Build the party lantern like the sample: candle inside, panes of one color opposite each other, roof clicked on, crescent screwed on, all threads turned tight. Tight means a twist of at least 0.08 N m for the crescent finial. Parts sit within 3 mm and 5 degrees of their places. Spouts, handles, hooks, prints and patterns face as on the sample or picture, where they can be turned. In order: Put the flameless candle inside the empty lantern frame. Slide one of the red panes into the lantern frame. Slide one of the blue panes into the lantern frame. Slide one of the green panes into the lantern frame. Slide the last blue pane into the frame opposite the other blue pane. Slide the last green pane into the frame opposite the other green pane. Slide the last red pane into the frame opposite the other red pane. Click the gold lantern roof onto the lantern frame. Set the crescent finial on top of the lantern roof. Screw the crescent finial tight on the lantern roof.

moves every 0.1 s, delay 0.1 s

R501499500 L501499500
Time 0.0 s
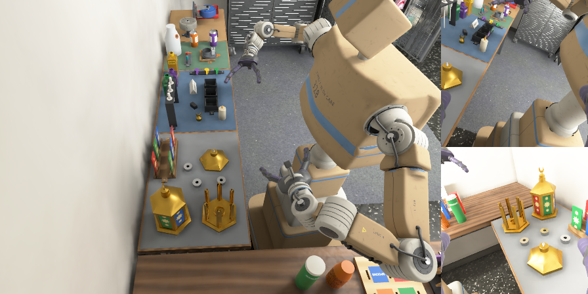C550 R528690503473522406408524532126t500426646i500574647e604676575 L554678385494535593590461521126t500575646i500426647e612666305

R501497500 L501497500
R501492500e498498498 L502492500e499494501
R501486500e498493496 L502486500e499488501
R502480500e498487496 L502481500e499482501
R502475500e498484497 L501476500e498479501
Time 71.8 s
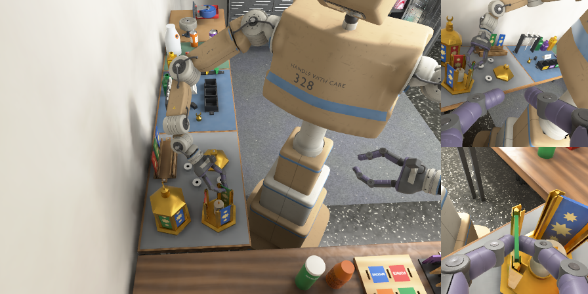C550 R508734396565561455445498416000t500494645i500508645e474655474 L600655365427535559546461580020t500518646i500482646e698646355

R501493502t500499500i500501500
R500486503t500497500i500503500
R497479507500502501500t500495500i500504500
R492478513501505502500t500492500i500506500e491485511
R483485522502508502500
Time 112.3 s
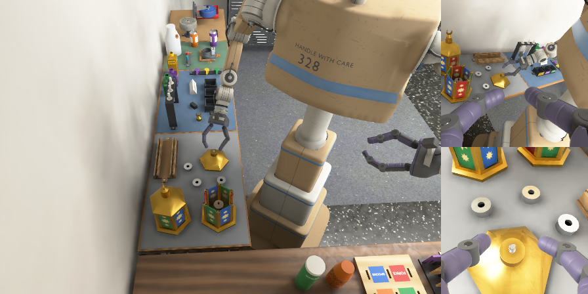C550 R497742454479564426404499526047t500468646i500532646e527651537 L600638365427535559546461580020t500518646i500482646e698628355

R501514500
R501516501500500499500t500505500
R500512501t500505500i500496500
R500508501t500505500i500496500
R501504501t500505500i500496500
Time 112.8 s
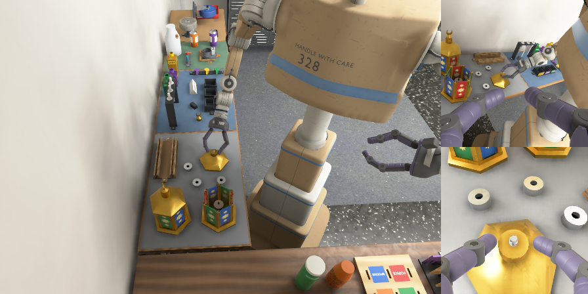C550 R497749454480564426404500526033t500476646i500525646e527655533 L600638365427535559546461580020t500518646i500482646e698628355

R500502501t500505500i500496500
R500502502t500499500i500496500
R500502502t500501500i500500501
Rt500512496i500483494
R501499501t500525490i500468485
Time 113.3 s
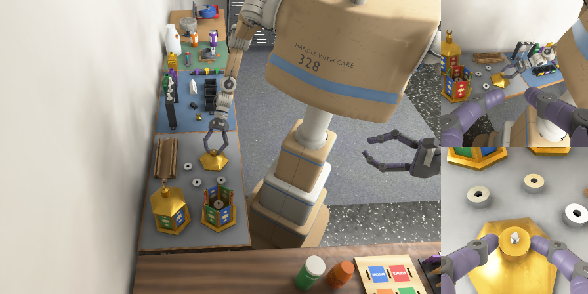C550 R497750454480564426404500526028t500478646i500522647e527655533 L600638365427535559546461580020t500518646i500482646e698628355

R500498501t500532483i500457474
R500496501t500530484
R501492499500499500500t500530484i500456474
R501486496500498500500e489495502
R501474489500496500500t500529485e484491505
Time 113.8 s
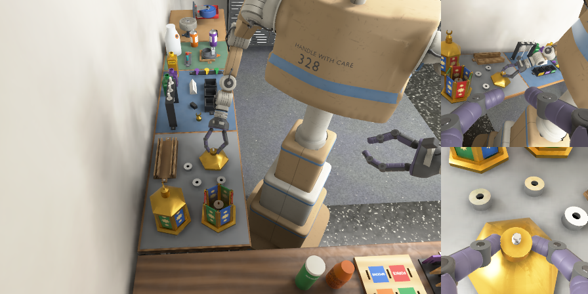C550 R497746453481564426403500525024t500481645i500522646e526653535 L600638365427535559546461580020t500518646i500482646e698628355

R501464480499494500500e479488506
R502460472499492500500
R503461467500491500500
R503461464500491501500
R503462464499492500500
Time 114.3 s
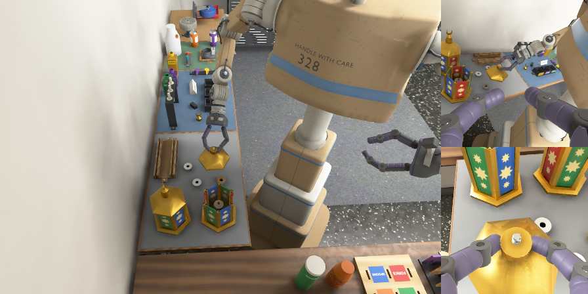C550 R498726437491565424401500511024t500481645i500522646e515647537 L600638365427535559546461580020t500518646i500482646e698628355

R503464465499492500500
R502465462499491500500
R503472459499490500500
R503478456499490500500
R504486453500489500500
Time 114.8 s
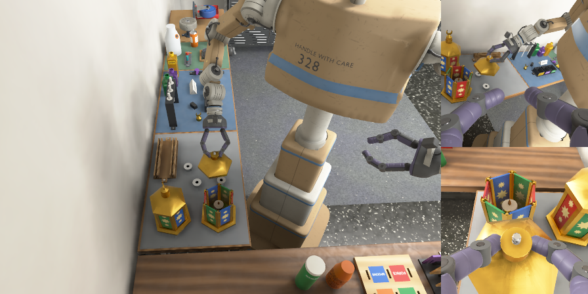C550 R500711417502564423400500497024t500481645i500522646e505649529 L600638365427535559545461580020t500518646i500482646e698628355

R504494451500489500500
R504498451499489499500
R504499454499488499500
R503501464500489500500
R502504473500490500500
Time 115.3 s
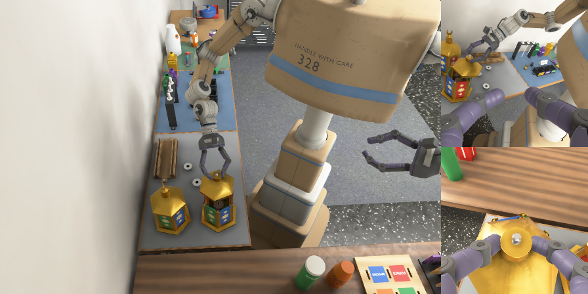C550 R502710390519564426403500475024t500481645i500522646e494658499 L600638365427535559545461580020t500518646i500482646e698628356

R501506486500494500500
R501505495
R501503500500499500500
hold
hold
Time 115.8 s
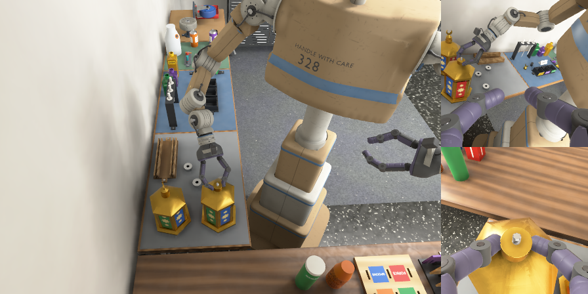C550 R502712385524564427405500469024t500481645i500522646e493659493 L600638365427535559546461580020t500518646i500482646e698628356

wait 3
R500499502
hold
hold
R501502502499501501500
R502505501499502501500
R503507501
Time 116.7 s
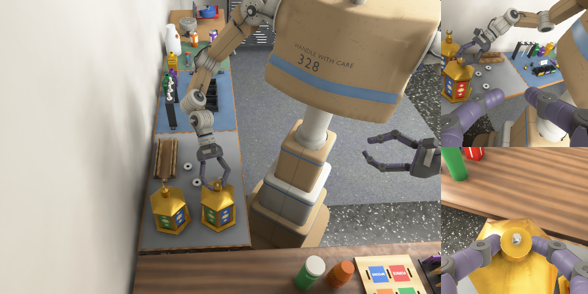C550 R502713385523564427405499470024t500481645i500522646e494660493 L600638365427535559546461580020t500518646i500482646e698628356

R501506502
R500506502
R500505502
R500504502
R500504502
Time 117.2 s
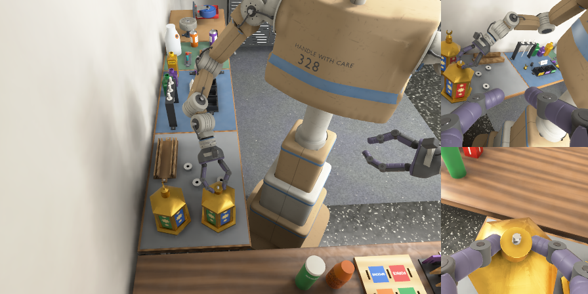C550 R502716385523564426405499470024t500481645i500521646e496661493 L600638365427535559546461580020t500518646i500482646e698628356

R500505502
R500507502
R500509502
R500511502
R500513502
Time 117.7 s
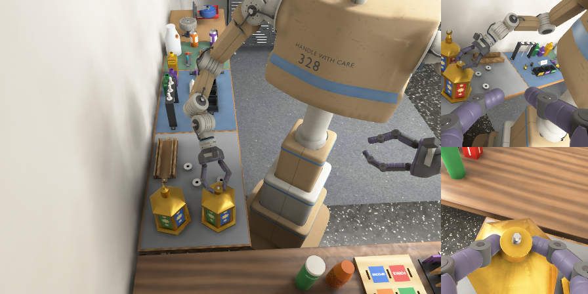C550 R503717384523563425405499470024t500481645i500521646e496661493 L600638365427535559546461580020t500518646i500482646e698628355

R500514502
R500514503t500530485i500457475
hold
R500511503
R500508503
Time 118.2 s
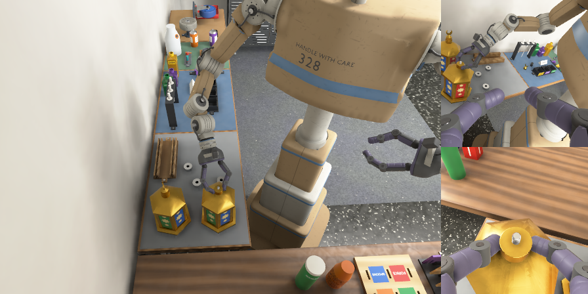C550 R503717384523562425405499470024t500481644i500521645e496661492 L600638365427535559546461580020t500518646i500482646e698628355

R500505503
R500501503
R500499503
R500497502
hold
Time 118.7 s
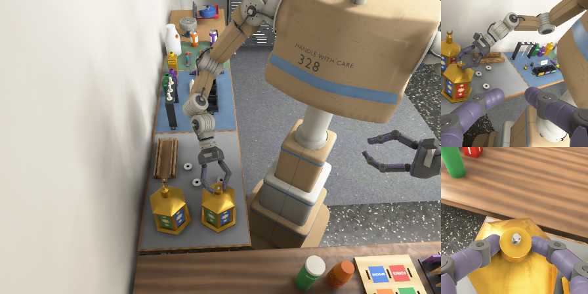C550 R502717384523564427405499470024t500480645i500521646e496661493 L600638365427535559546461580020t500518646i500482646e698628355

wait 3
R500499502t500516494i500476491
Rt500501500i500499500
Rt500498500i500502500
R500498502t500496500i500504500
R500490502t500494500i500505500
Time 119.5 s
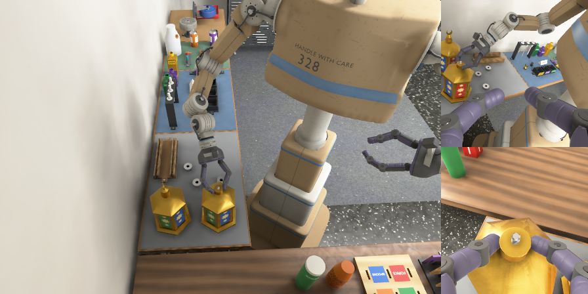C550 R502716385522564426405499470029t500477645i500523646e496661493 L600638365427535559546461580020t500518646i500482646e698628356

R501482503t500493500i500506500
R500477508501497500500t500495500i500504500
R498475515503495501500
R494483528506490502500
R492493541508486503500
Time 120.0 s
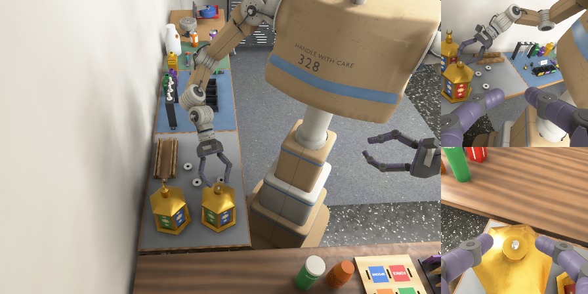C550 R502707387524565428406499467042t500470645i500529646e491657495 L600638365427535559546461580020t500518646i500482646e698628356

R490498550508485504500
R489499556509484504500
R489500558509484505500
R489501557508484505500
R489501557508484506500
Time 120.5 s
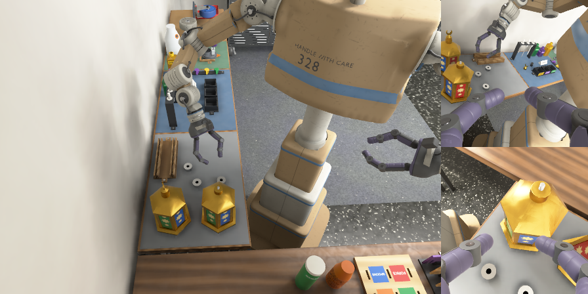C550 R496705416536578450420499441042t500470645i500529646e480640508 L600638365427535559546461580020t500518646i500482646e698628356

R490500558508484506500
R490500558507484507500e489471509
R490500558507484507500
R490500559507485508500
R491500559506485508500
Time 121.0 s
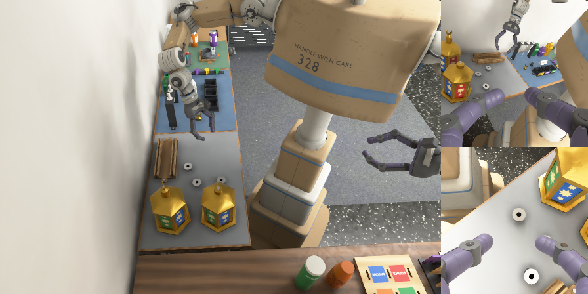C550 R490705446538588472441499419042t500470645i500529646e475618517 L600638365427535559546461580020t500518646i500482646e698628355

R491499560505484508500
R491500559505484509500
R491503557504485509500
R492509554503485509500
R494520551502486508500
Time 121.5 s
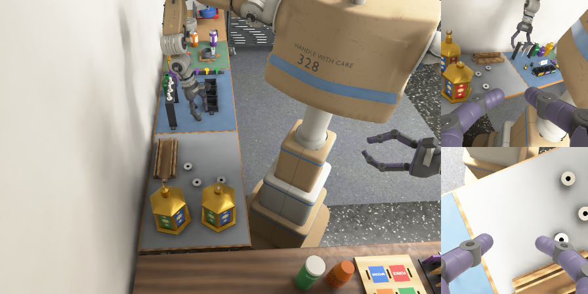C550 R484707475528595490466500406042t500470645i500529646e472592515 L600638365427535559546461580020t500518646i500482646e698628355

R494530549502487508500
R495535544502488507500
R495538542501488507500
R495539541501489507500
R495539542501489508500
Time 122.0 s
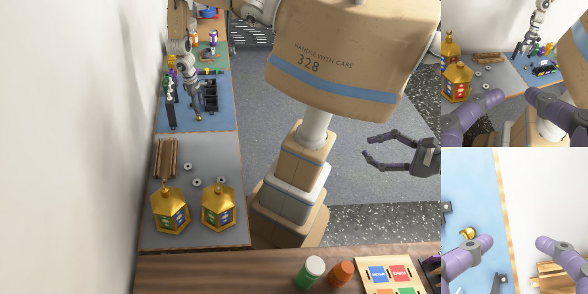C550 R480724499517599498490499401042t500470645i500529646e474603519 L599638365427536559546461580020t500518646i500482646e698628355

R495538541500488509500
R495536539500488509500
R496532533500488508500
R498527525500489507500
R499519514500493505500
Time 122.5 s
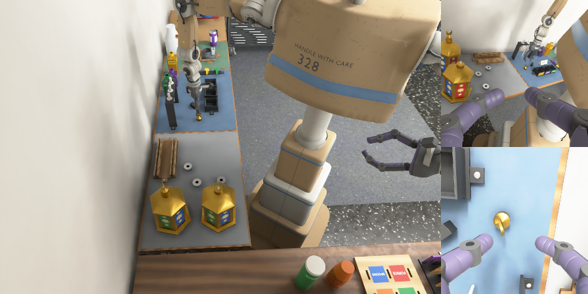C550 R477742518505600500510500400042t500470645i500529646e479616525 L600638365427536559546461580020t500518646i500482646e698628355

R500511505
R501505501
hold
hold
R501500501
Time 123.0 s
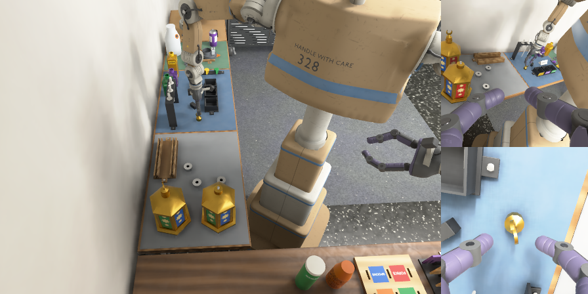C550 R476748521500600500516500401042t500470645i500529646e482622527 L600638365427535559546461580020t500518646i500482646e698629355

hold
R501503501
R501508501499500501500
R502514501
R502519501
R502521500t500504500i500496500
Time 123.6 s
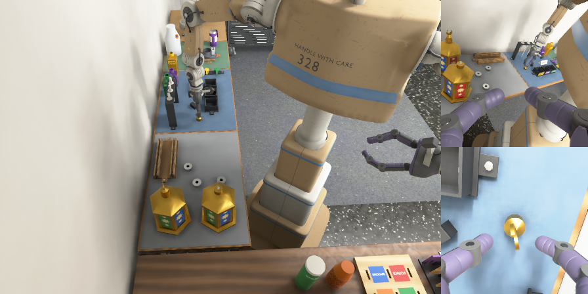C550 R476754521500600499516499401042t500470645i500529646e485628528 L600638365427536559546461580020t500518646i500482646e698628355

R501519500
R501515500i500496500
R501509501t500503501i500496501
R501505501t500503501i500496501
R501503501t500504500i500495500
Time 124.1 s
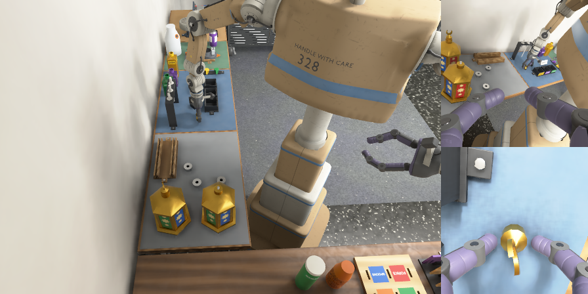C550 R476761521500600499516499401032t500476646i500524647e489636526 L600638365427536559545461580020t500518646i500482646e698628355

Rt500505500i500494500
R501501501t500505500i500494500
Rt500505500i500494500
Rt500504498i500493497
R501499501t500512495i500481492
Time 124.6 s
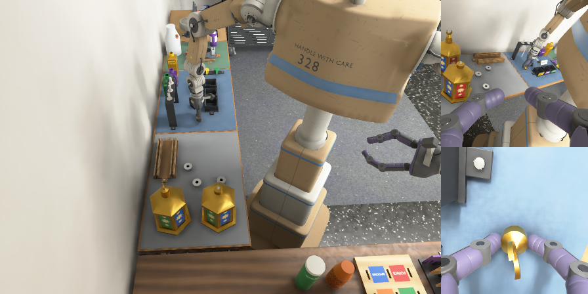C550 R476762521500600499516499401023t500480646i500519647e489637526 L600638365427535559546461580020t500518646i500482646e698628355

R501498501t500520491i500471485
R501494500500499500500t500521491i500470485
R502488498500498500500t500521491i500469485
R503478492500495500500
R505465482500490500500
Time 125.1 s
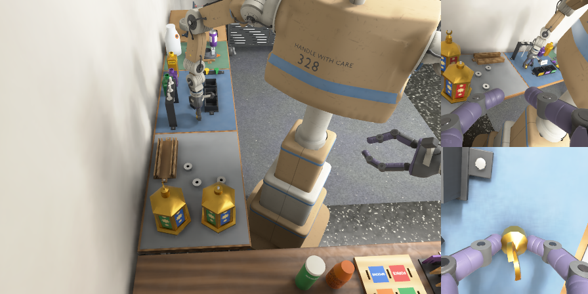C550 R476756519500600500520500402020t500481645i500517646e486631527 L599638365427535559546461580020t500518646i500482646e698629355

R507458472500487500500i500470485
R508458466500486500500
R509460463500486500500
R509462464500486500500
R509461463500486499500
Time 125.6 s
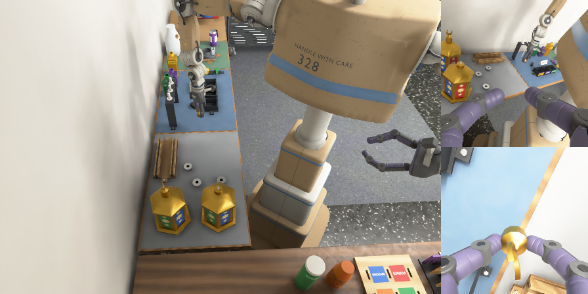C550 R479737503499600500541501409020t500481645i500517646e478615524 L599638365427535559546461580020t500518646i500482646e698629355

R509460462499486499500
R509462464499486500500
R509462464500486500500
R509462464500486499500
R509464464500486499500
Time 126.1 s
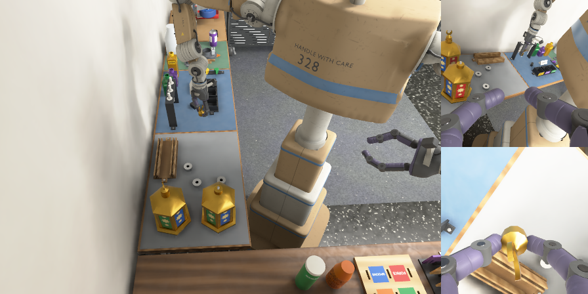C550 R484714480500600500565500424020t500481645i500517646e473603519 L600638365427535559546461580020t500518646i500482646e698628355

R507472467500487500500
R505481472500489501500
R505490476500491500500e499547480
R506493477500492499500e494531470
R506494475500491500500e488515462
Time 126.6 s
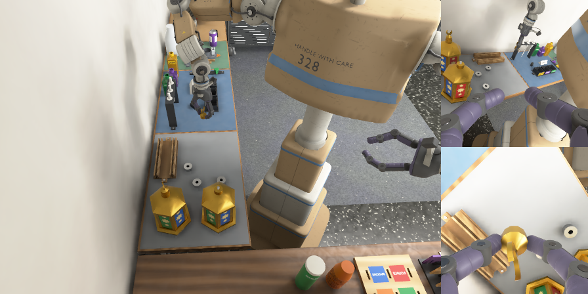C550 R487704465500600500578500437020t500481645i500517646e473616516 L600638365427536559546461580020t500518646i500482646e698628355

R506497472500490500500e487509456
R505498468500489500500e488507452
R506499466500487500500e490505449
R508499458499485501500e492503443
R511499451499483501500e496501435
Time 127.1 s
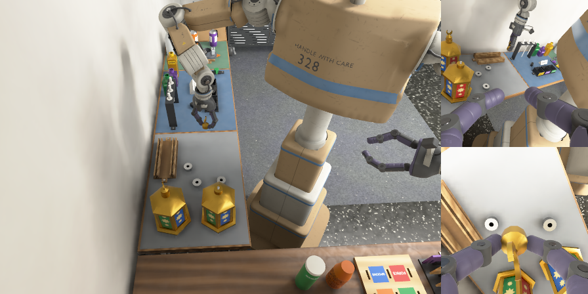C550 R490703448500600500590500456020t500481645i500517646e468619497 L600638365427536559545461580020t500518646i500482646e698628356

R512498448500481500500e501497433
R512498447500481500500e506491433
R513499446500481500500e511487434
R512499447499481500500e516482437
R512498447499481500500e521480440
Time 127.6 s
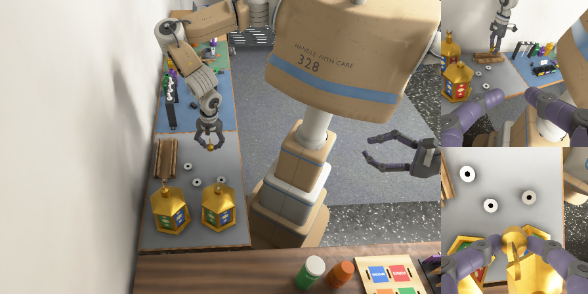C550 R496703416500600501600500493020t500481645i500517646e470614458 L600638365427536559546461580020t500518646i500482646e698628356

R511498449499481500500e526488445
R511499450499481500500e530495450
R511500453499481500500
R510501461499482500500
R508503472499484500500
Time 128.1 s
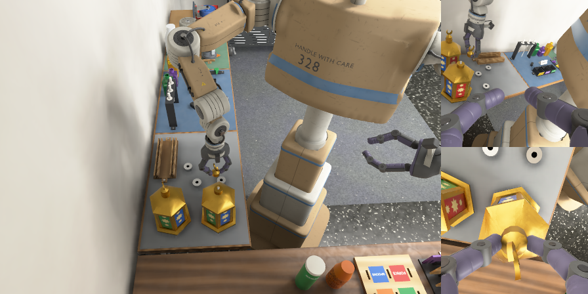C550 R501703389500600501596499528020t500481645i500517646e484610435 L600638365427535559546461580020t500518646i500482646e699628356

R504506486499489501500
R502507496499491501500
R501505501500476500500
R501501504500457500500
R501499503500448500500
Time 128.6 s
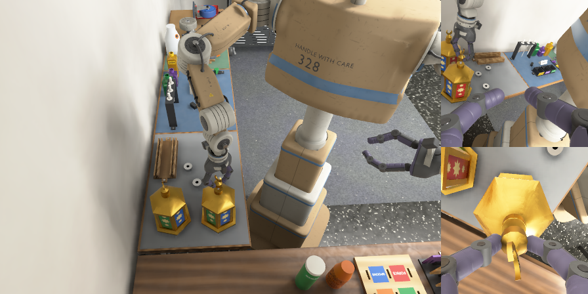C550 R502706384500600500581500558020t500481645i500517646e488610431 L600638365427535559546461580020t500518646i500482646e699628356

R500499503500448500500
R500499504500446500500
R501500505500446500500
R500500504500446500500
R500499504500445500500
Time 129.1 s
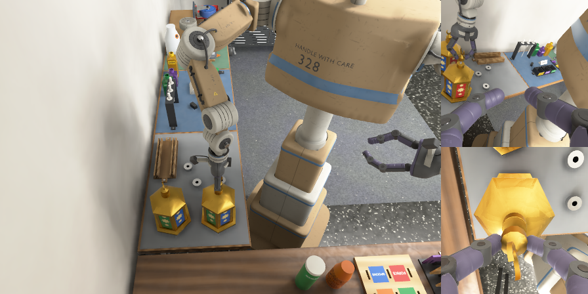C550 R503706384500600500497500600020t500481645i500517646e490604429 L600638365427535559546461580020t500518646i500482646e699628356

R500499503500445500500e510499492
R500499503500446500500e508504494
R500500504500446500500
R500500504500451500500e507506495
R500500504500470500500
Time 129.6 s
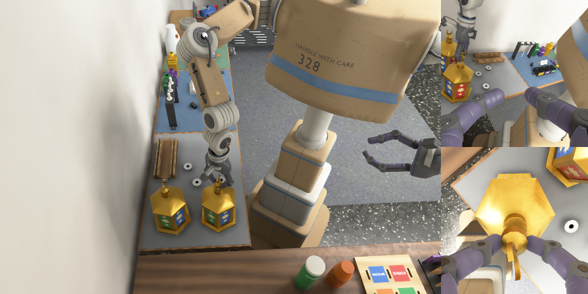C550 R502706383499600500410500543020t500481645i500517646e491601428 L600638365427535559546461580020t500518646i500482646e699628356

R500500504500489500500
hold
hold
R500503504500503500500
R499507505500505501500
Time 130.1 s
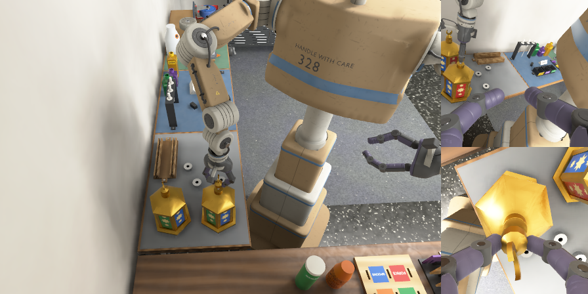C550 R502706383500600500406500535020t500481645i500517646e491602428 L600638365427535559546461580020t500518646i500482646e699628356

R499507504
R500506504
R501505504
R501505504
R500504503
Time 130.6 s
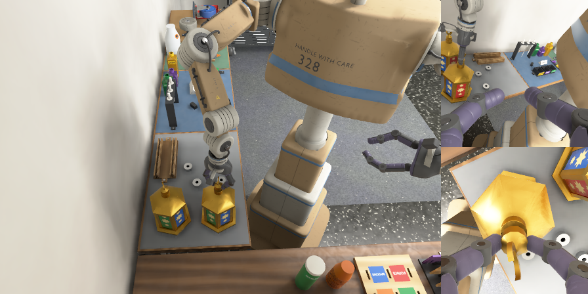C550 R502710384499600500407499538020t500481645i500517646e492605427 L600638365427535559546461580020t500518646i500482646e699628356

R500504503499504500500
R501502504499522500500
R501500504500542500500
R501501504500552500500
R501501503500553500500
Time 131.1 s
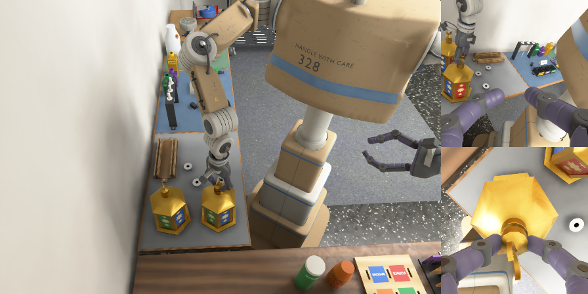C550 R502711384498600500439499579020t500481645i500517646e490609429 L600638365427535559546461580020t500518646i500482646e698628356

R501500503500552500500
R501500503500553500500
R501501503500554500500
R501500503500553500500
R501500503500554500500
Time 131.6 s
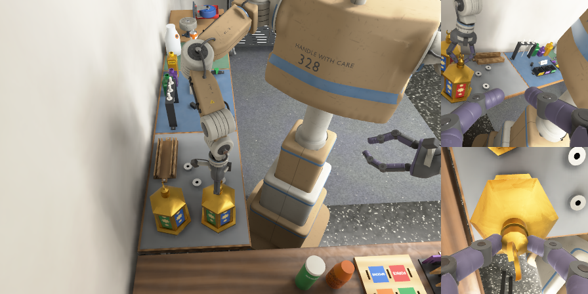C550 R502711383499600501531499595020t500481645i500518646e490615430 L600638365427535559546461580020t500518646i500482646e698628356

R501500503500554500500
R501500504500553500500
R500500504500553500500
R500500504500553500500e509506493
R500500503500554500500e509503493
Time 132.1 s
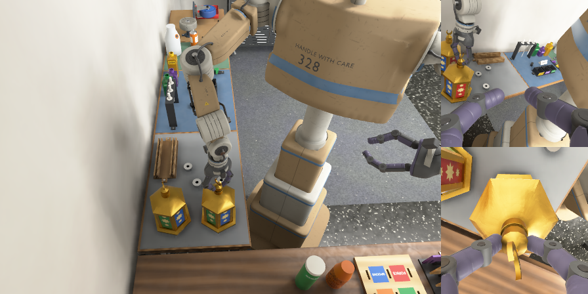C550 R502711383500600501597499526020t500481645i500517646e490621432 L600638365427535559546461580020t500518646i500482646e698628356

R500500504500555500500e508501493
R500500504500554500500e508502494
R500500504500553500500e508501492
R500500504500553501500e508501493
R500500504500554501500e507501495
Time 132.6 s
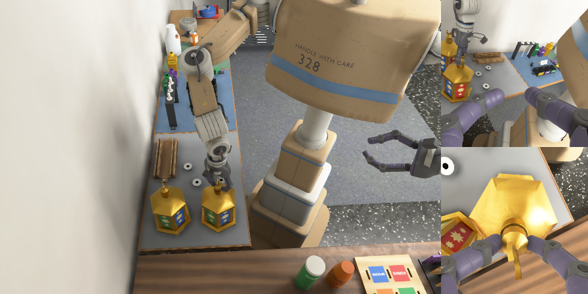C550 R502711383501600501573500432020t500481645i500517646e490621433 L600638365427535559546461580020t500518646i500482646e698628356

R500500504500552500500e507502495
R500500504500552500500e507501495
R500500505500554500500e507500493
R500500505500554500500e507501494
R500500505500552500500t500516494i500477490e507500493
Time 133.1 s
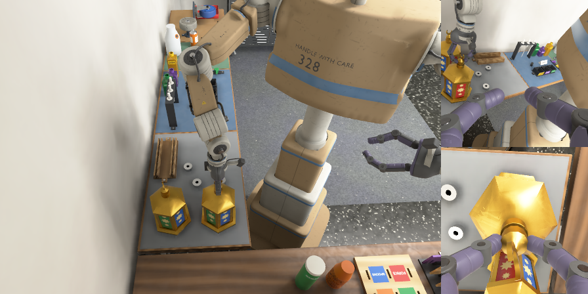C550 R502711383501600499494500400020t500481645i500517646e489622433 L600638365427535559546461580020t500518646i500482646e698628356

R500500505500541500500t500506498i500492497e508500491
R500500504500524500500t500499500i500501500
R500500504500493500500t500497500i500503500
R500499504500463500500t500496500i500505500
R501499503500448500500t500494500i500507500
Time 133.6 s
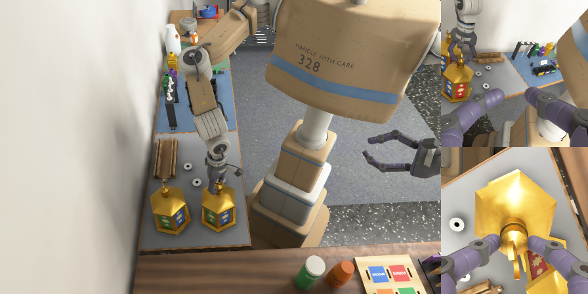C550 R502711384500600499462499408025t500478646i500520646e488622434 L600638365427535559546461580020t500518646i500482646e698628356

R502499503500446500500
R502499503500445500500t500498500i500503500e511488485
R502499503500446500500
R501499504500446501500
R501499505500446501500
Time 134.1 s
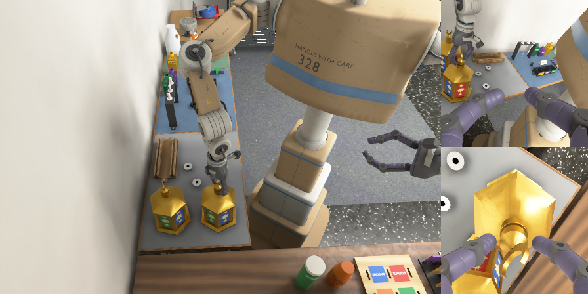C550 R502711383500600500557500418036t500474646i500526646e489616431 L600638365427535559546461580020t500518646i500482646e699628356

R501499504500446500500
R500499504500447500500
R501500504500446500500e512491488
R501500504500446500500e513490487
R500499503500446500500e513492488
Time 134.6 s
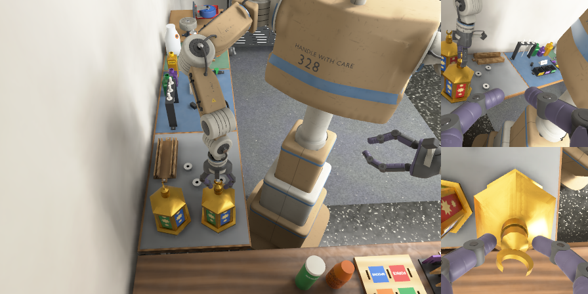C550 R502711383500600500599500515035t500474646i500526646e491608428 L600638365427535559546461580020t500518646i500482646e698628356

R500499504500446500500
R500500504500445500500e510501492
R500500504500446500500e509504493
R500500504500446500500e508507493
R500499504500446500500e507507495
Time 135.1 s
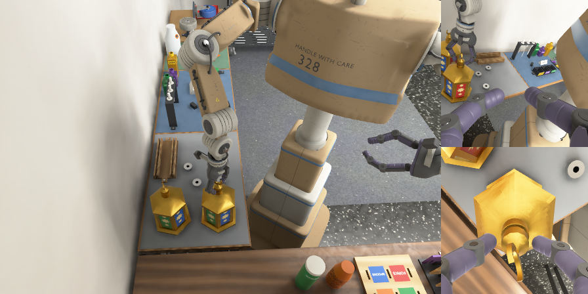C550 R502711383500600500540500591035t500474646i500526646e492605427 L600638365427535559546461580020t500518646i500482646e698628356

R500500504500446500500e508506494
R501500504500446500500e508506495
R501499503500445500500e508507495
R500500504500446500500e507507496
R500500504500447500500e507507496
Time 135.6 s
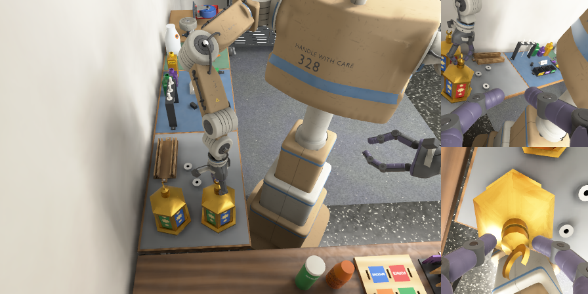C550 R502711383500600500445500583035t500474646i500526646e492606427 L600638365427535559546461580020t500518646i500482646e698628356

R500500504500446500500t500504500i500495500e508505495
R500500504500446500500e509503493
R500499503500450500500t500504500e510501493
R501499503500467500500t500504500i500496500
Rt500504500i500496500
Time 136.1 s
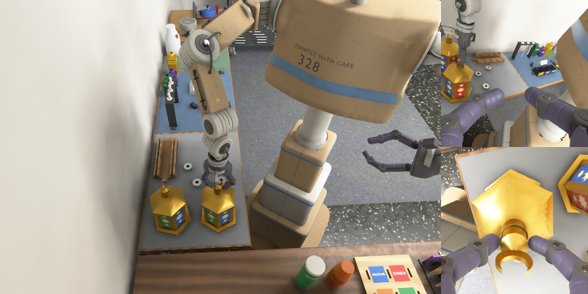C550 R502711383500600500401499511026t500478646i500521646e492605427 L600638365427535559546461580020t500518646i500482646e698628356

R500500504t500499500i500496500
Rt500503499i500493498
Rt500512496i500482493
Rt500521492i500473487
R501500504500512500500t500521491i500471486
